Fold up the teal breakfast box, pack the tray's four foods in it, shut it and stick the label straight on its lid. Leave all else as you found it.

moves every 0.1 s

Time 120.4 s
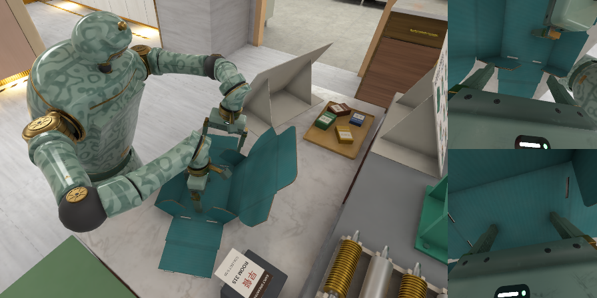C545 R486673372505600500482500402110e431614324 L497652407479598495404480518110e495617478

L471502505502501510500
L474506504502501508500
L477509503501500506500
L485508502
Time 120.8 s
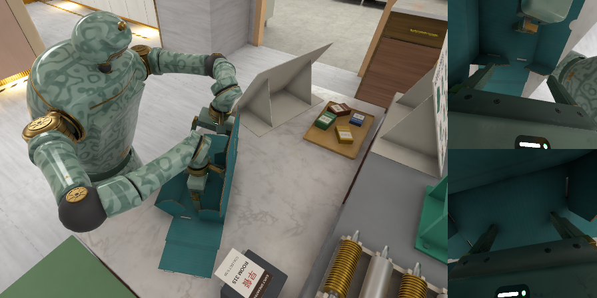C545 R486673372505600500482500402110e431614324 L487653409472596496405473518110e496617481

hold
hold
hold
hold
L499506500500500496500e500507501
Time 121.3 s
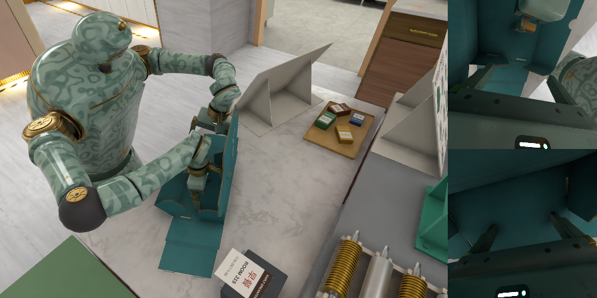C545 R486673372505600500482500402110e431614324 L487653409473596496405474518110e496618481

L500509500499499490500
L501508500499499492500
L503506500499500496496
L507506499500500497500
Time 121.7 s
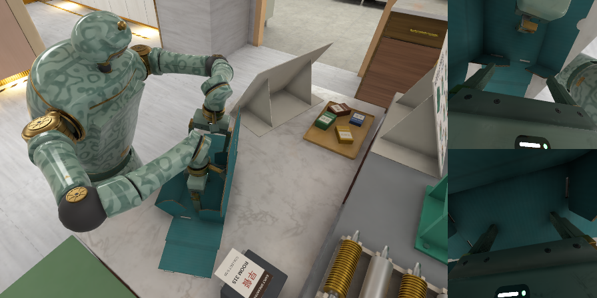C545 R486673372505600500482500402110e431614324 L487655409483598493403485518108e496619482

L510507498500500497485
L512509497500500494500
L513510497499500491483
L513514498499500489500
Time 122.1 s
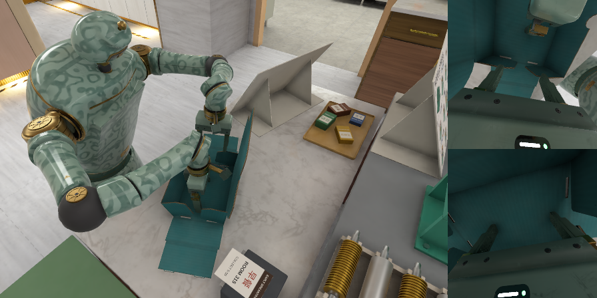C545 R486673372505600500482500402110e431614324 L492655408494599491402495518075e496619482

R500508499 L511514498498500486479
R501498497 L507516498498500481500
R501484494500500500481 L503513499497500478479
R501464490 L499513500498500485500
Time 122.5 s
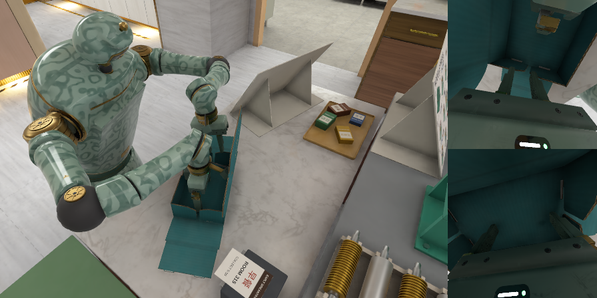C545 R487669371504600500483501402093e431613323 L495658407520597487404523517033e497621484

R499450486499500499460
R497453476499500500464
R495463464500500501460
R493480451500500501468
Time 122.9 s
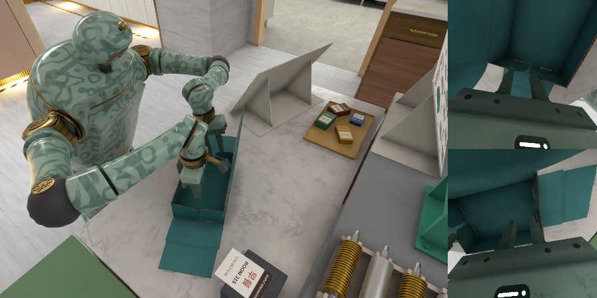C545 R485650358505600499483500402022e424603320 L495658407522596486404525516033e497621484

R491496444500500500483
R490506441
R491511441500500501490
R492519444499500502500
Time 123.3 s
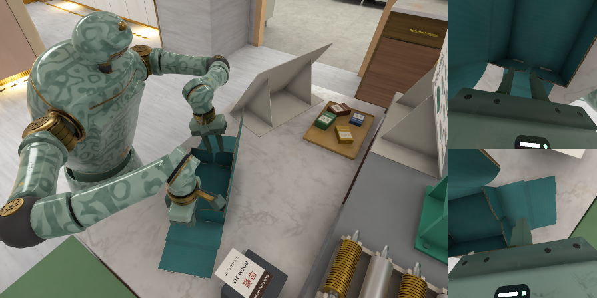C545 R481653333504600500483501402000e411607313 L495658407522596486404525516033e497621484

R494525446499500503500
R494528449499500503500
R495528453499500503500
R496526464
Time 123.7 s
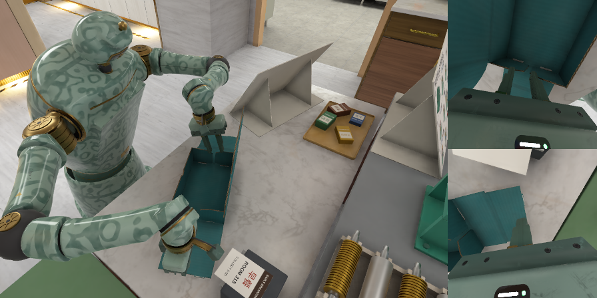C545 R478664312500600499483499401000e407614310 L495658407522596486404525516033e497621484

R498524477499500501500
R499523489
R500521496
R500513499
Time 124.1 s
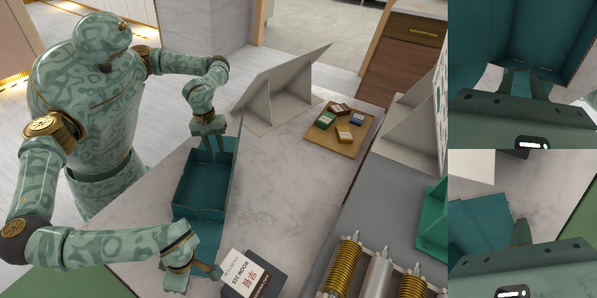C545 R478674307499600499483499401000e406619310 L495658407522597486404524516033e497621484

R500505500
hold
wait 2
R500502507
R501502512
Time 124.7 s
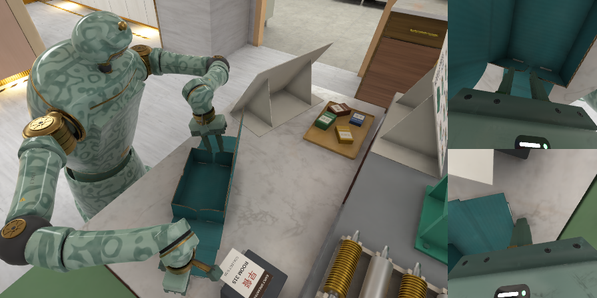C545 R478674308500600498483498402000e406619310 L495658407522596486404525516033e497621484

R501501511
R501498507
R501491505
R501484507
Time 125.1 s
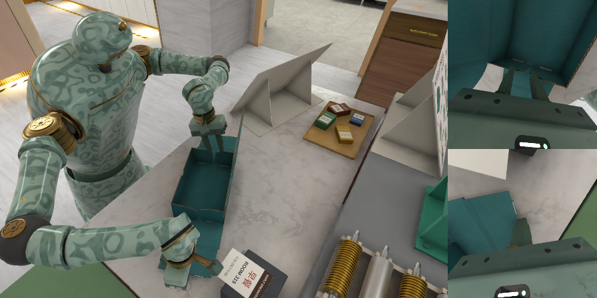C545 R478672310500600498482497402000e406619310 L495658407522597487404524517033e497621484

R502479510501500500500
R502479512
R501489504
R499504494
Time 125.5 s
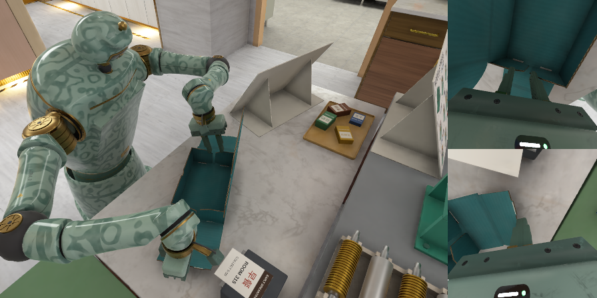C545 R478665311499600497482497402000e407615310 L495658407522596486405525517033e497621484

R499518490
R499526493
R499520498
R500509502
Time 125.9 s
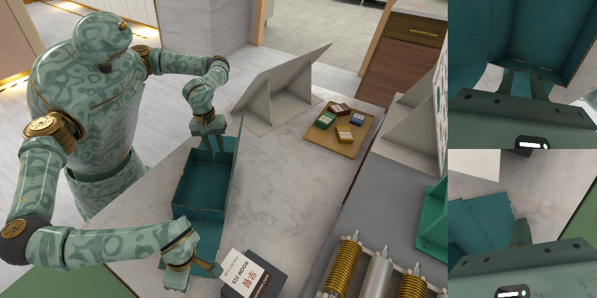C545 R478674308499600498483498402000e406619310 L495658407522597486404524516033e497621484

R501502505
R501501508502500500500
R501497509509500498500
R501493507517500496500
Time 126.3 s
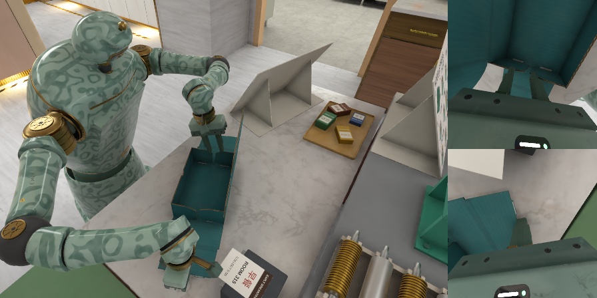C545 R478673310501600503482503402000e405620310 L495658407522597486404524517033e497621484

R502487510524499494500
R503484512526499493500
R504483515521499495500
R504483516513499496510
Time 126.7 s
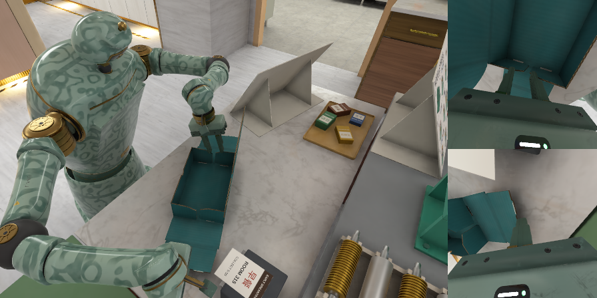C545 R478668311508595531483532407000e403621309 L495658407523596487405525517033e497621484

R504484518502499498509
R505487520494499499515
R504484519496500499500
R504483522504500499507
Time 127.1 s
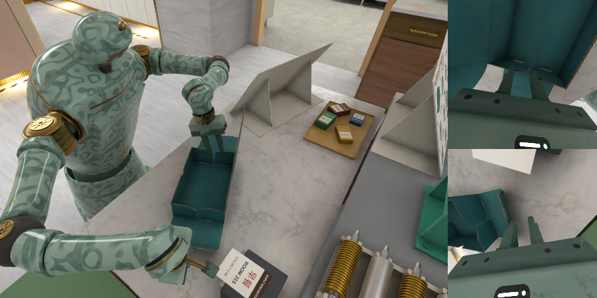C545 R480661319511594532485533407024e403618309 L495658407523596486405525516033e497621484

R504481525506500499500 L499506501
R505480528504500499510e503490501
R506482530503499499500
R506488530503499499514
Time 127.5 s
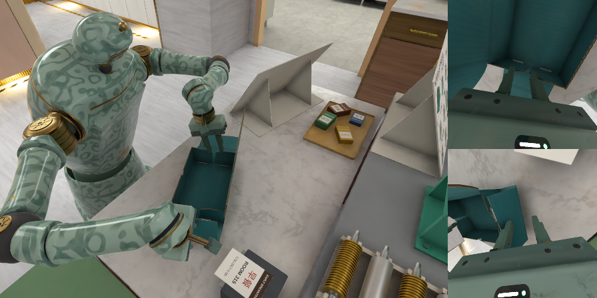C545 R482653330512592538486539409039e404615309 L495658407523596486404525516033e497621484

R506494529502500498500
R505500528500500497513
R505506529499500496500
R506509530499500495503
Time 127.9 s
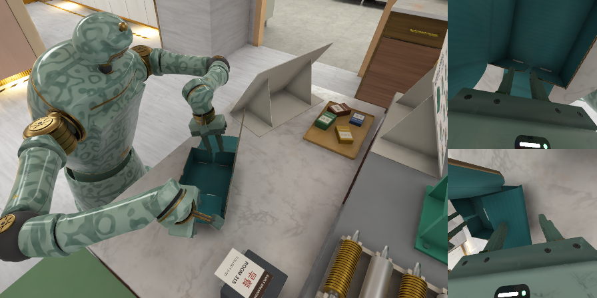C545 R484652342516591538488540409066e406615310 L495658407523596486404525516033e497621484

R506508533499500495500
R505507532499500495484
R503511522496500495500
R502516508491501495500
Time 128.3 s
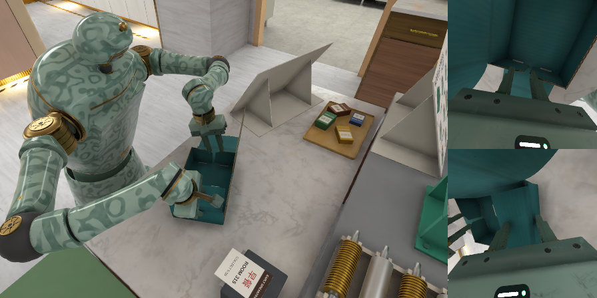C545 R487656354523591535490538408053e407617310 L495658407523596486404525516033e497621484

R500519500487502493500
R499519498485503490500
R499519497483505488500
R499519495482506487489
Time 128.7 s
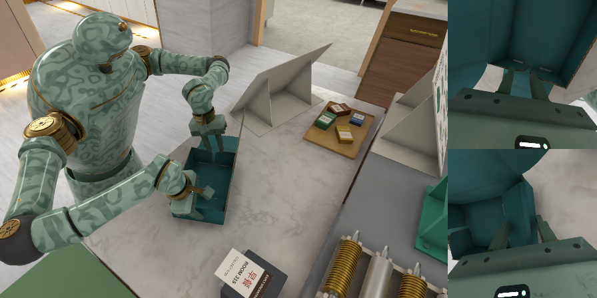C545 R486663355537592514489520402053e405619309 L495658407522597486404524516033e497621484

R498518495482506487500
R498516496484506487495
R498510495490504492500
R499503494496502497489
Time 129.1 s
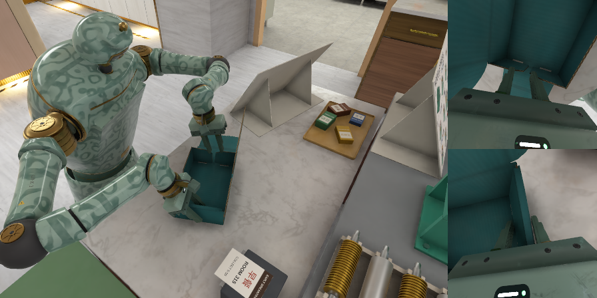C545 R486669353552585492483501401038e404622309 L495658407522597486404524516033e497621484

R499501493
R499501493500500500490
R499501493500500500491
R500500495500500499491
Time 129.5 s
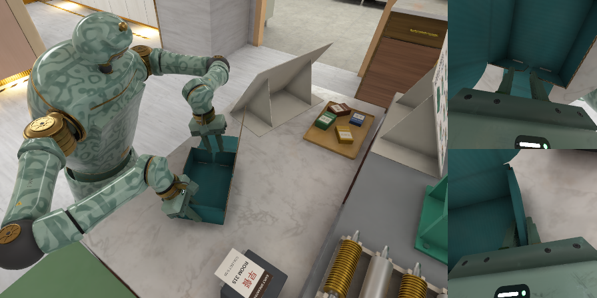C545 R485669351551585491482500402018e403622309 L495658407522597486404524516033e497621484

hold
hold
hold
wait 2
R500504499
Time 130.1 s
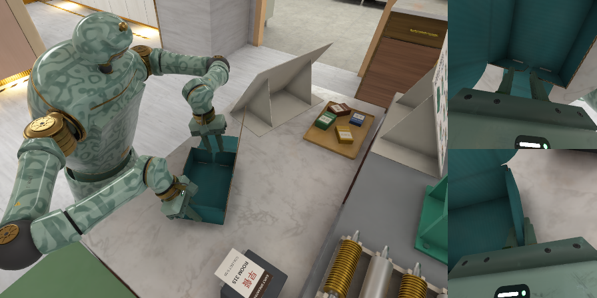C545 R485669350552585491482500402009e402622308 L495658407522597486404524516033e497621484

R501508500
R500512500
R500514500500499500504
R500515500
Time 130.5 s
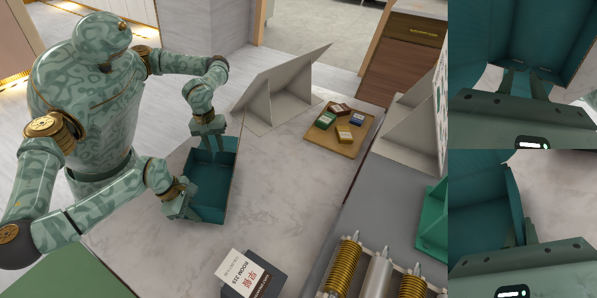C545 R485670350552585491483500402013e402622308 L495658407523596486404525516033e497621484

hold
R501513499
hold
R502507499e499500500
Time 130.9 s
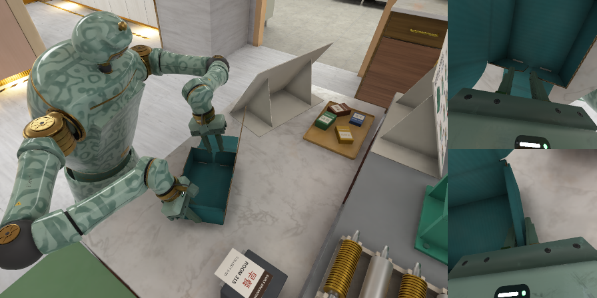C545 R485671350550586492483501401013e402622309 L495658407523596486404525516033e497621484

R502500499499500498495
R502499499
R502499500499500497500
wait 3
R502500500
R502504500
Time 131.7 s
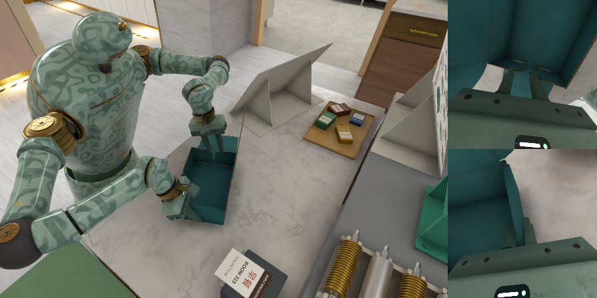C545 R485670350549586491482500402009e402621309 L495658407522597486404524517033e497621484

R502508500
R502512500
R502514500
R502515500
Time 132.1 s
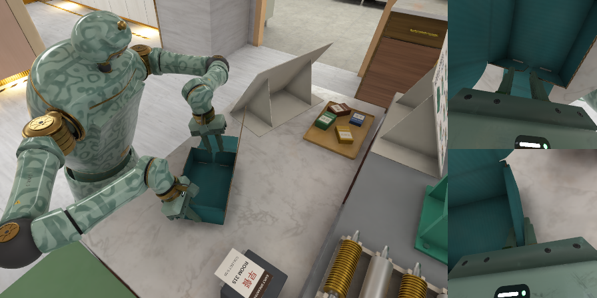C545 R485670350550586491482500402009e402621309 L495658407523596486405525516033e497621484

hold
hold
R502515500499500497504
hold
R502515500
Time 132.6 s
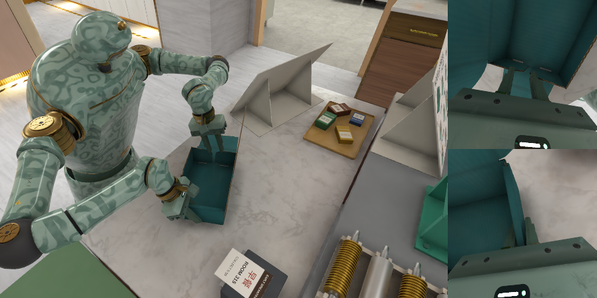C545 R485671350550586492483501402013e402622309 L495658407523596486404525516033e497621484

R502515499
R502516499
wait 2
R502511499
R503507499
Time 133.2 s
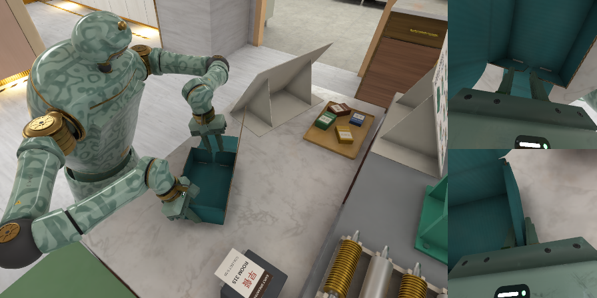C545 R485671350549587492483501401013e402622309 L495658407523596486404525516033e497621484

R503506499
hold
hold
R502503499
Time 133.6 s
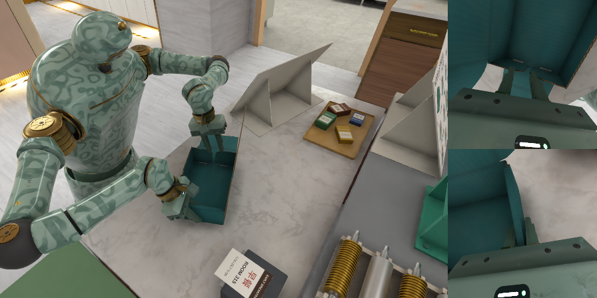C545 R485670350550586491483500401013e402622309 L495658407522596486404525517032e497621484

R502498500
R502498500
hold
hold
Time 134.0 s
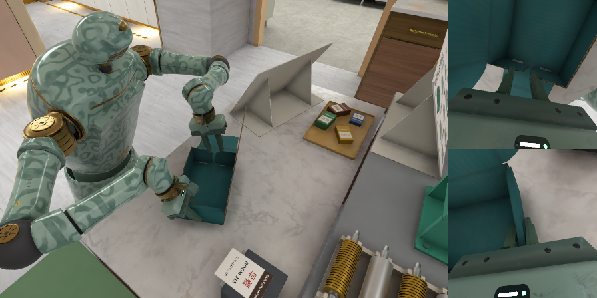C545 R485669350551585491483500401013e402621309 L495658407522597486404524517032e497621484

hold
hold
R500501499500500500494
hold
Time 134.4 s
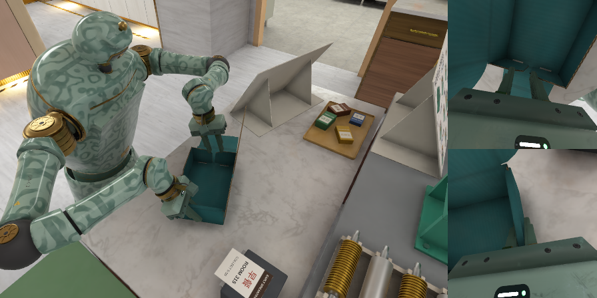C545 R485669350552585491482500402009e402621309 L495658407522597486404524517033e497621484

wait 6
R501505500
R501509500
R500514500
R500517500
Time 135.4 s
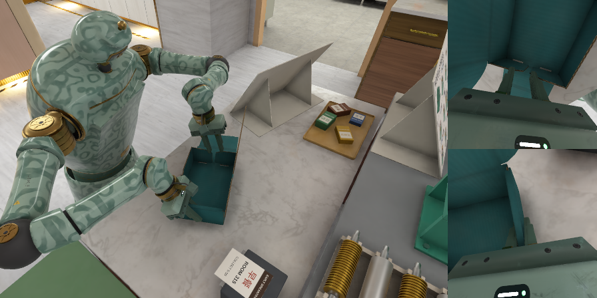C545 R485669350552585491482500402009e402622309 L495658407523596486405525516032e497621484

R500518500
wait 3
R500521500
R500523500
R500523500
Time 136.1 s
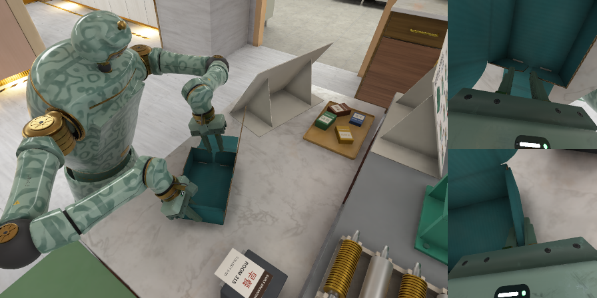C545 R485670350552585491482500402009e402622309 L495658407523596486405525516032e497621484

L499507499501501501500
hold
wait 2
R500523500500500501503
hold
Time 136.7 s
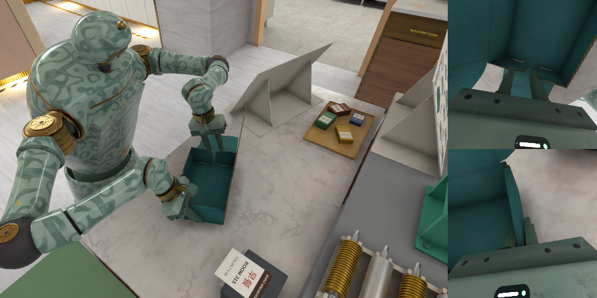C545 R485671350551586491482500402012e402622309 L495658408523596486405525517032e497621484

R501520500
hold
R503518499
R503519499
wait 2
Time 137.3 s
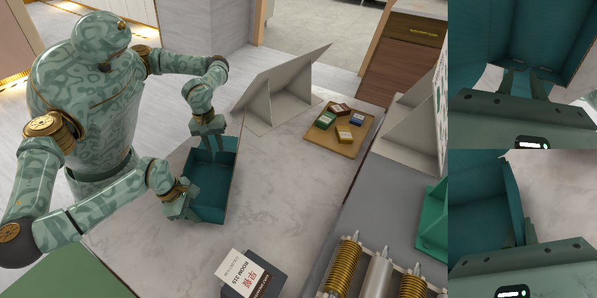C545 R484671350549587492483501402012e402622309 L495658407523596486405525517032e497621484

hold
hold
R503510499
R503502499 L499505499501500502500
R504498499 L499498500502499508500
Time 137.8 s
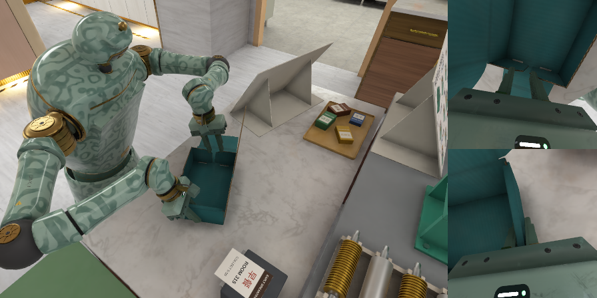C545 R484670350549587492483501401012e402622309 L495658407521597487404523517032e497621484

R503497499 L498489502503497515500e499492498
R503498499 L498483511502490517500e500486506
L499483522501482514491e502482518
L502491535501474508500e503484532
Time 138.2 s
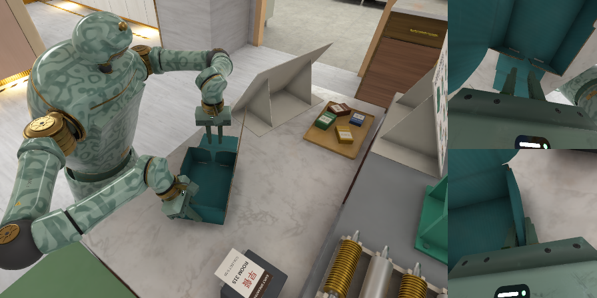C545 R485669350551585491483500401012e402622309 L494652414502600491400501498024e497615487

R500502499 L505500542502468503484
L507507542502465501500
L507511538502464501495
L507515533502464501500
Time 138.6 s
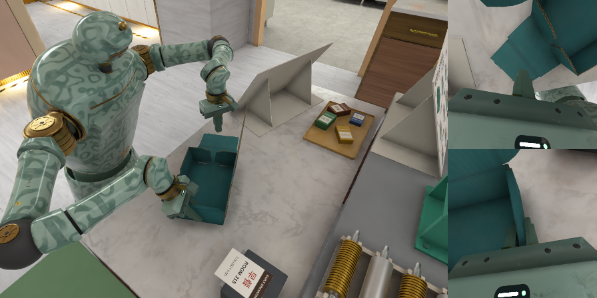C545 R485669350552585491483500402012e402621309 L497655431503600495414500449000e497610504

L507517529502465501500
L507519528502465502500e497502523
L507518528502465502500e497504521
L507518526502466502500
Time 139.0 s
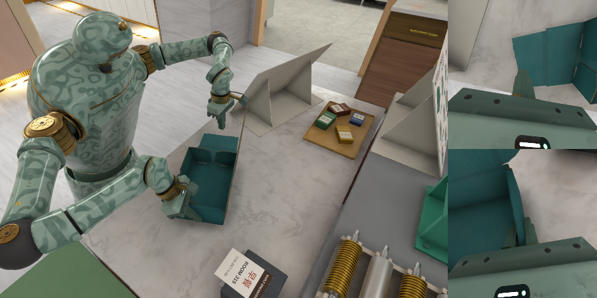C545 R485669350552585491482500402012e402622309 L500663443502600499451500413000e496610514

L506518523502468501500
L504517518502476501500
L503518513501484501500
L502520507501492500500
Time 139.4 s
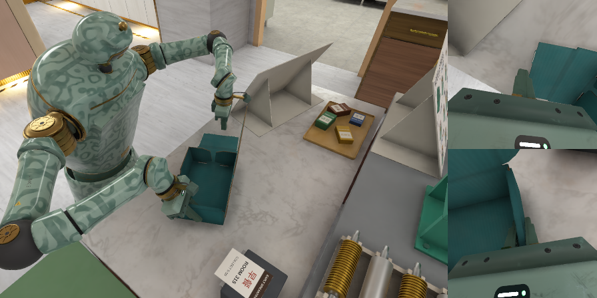C545 R485669350552585491482500402012e402622309 L502670450500600502482502402000e495611521

L501521504
L500514501
hold
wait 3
R500502499
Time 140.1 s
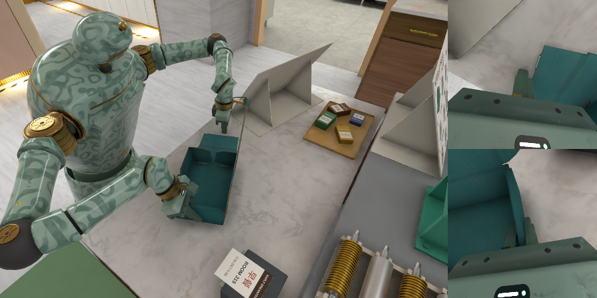C545 R485669350552585491482500402012e402622309 L502675451501600502482502402000e495615521

R499503500500500499496
hold
R499503500500500500500
hold
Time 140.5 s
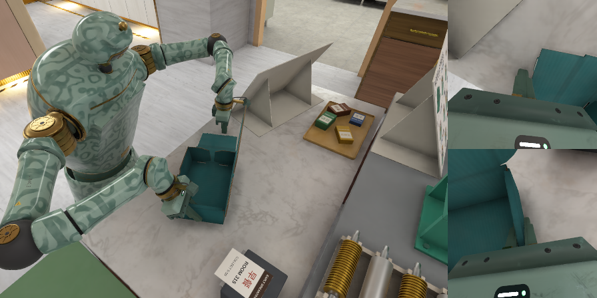C545 R485669350551585491483500402009e402622309 L502675451501600502482502402000e495615521

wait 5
R499507499
R499511499
R499515499
R499518499
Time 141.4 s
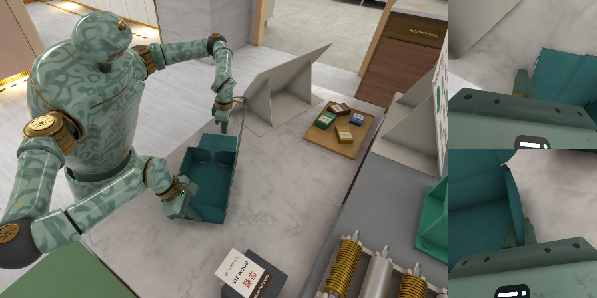C545 R485669350552585491483500402009e402622309 L502675451501600502482502402000e495615521

R499519499
R499519499500501500503
hold
hold
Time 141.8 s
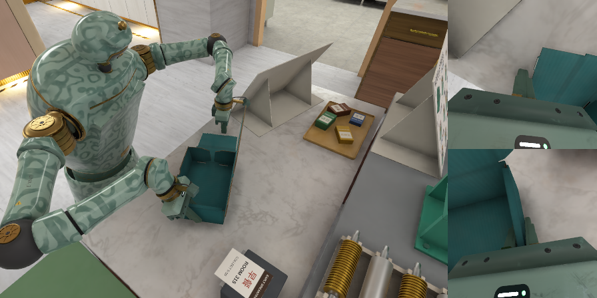C545 R485671351550586491482501402012e402622309 L502675451501600502482502402000e495615521

R501516499
R501517499
hold
R501516499
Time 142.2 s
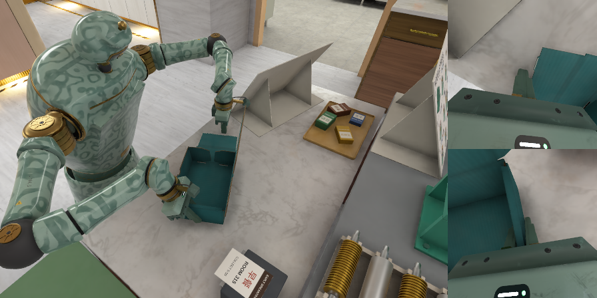C545 R485671351549587492482501402012e403622309 L502675451501600502482502402000e495615521

R501511498
R501507499
R502506499
hold
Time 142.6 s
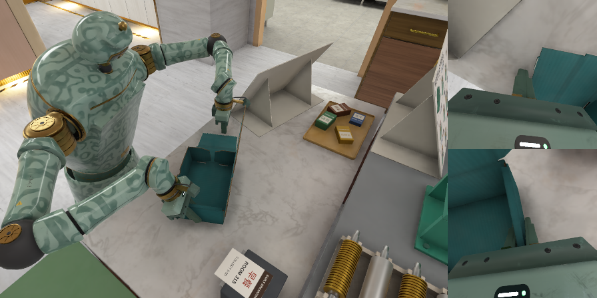C545 R485671351549587492482501402012e403622309 L502675451501600502482502402000e495615521

R501507499
hold
L499500498
L496501492
